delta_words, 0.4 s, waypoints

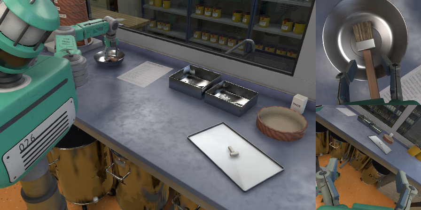R -166 500 310, 45 37 81, 89 -25 -37, 116. L -298 662 1596, -10 97 21, 90 0 44, 55. Base. Camera 736, -1 54 84, 100 1 0

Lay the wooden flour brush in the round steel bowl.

R right 0 tipaway 0 L right 4 up 68 near 11 B500500500
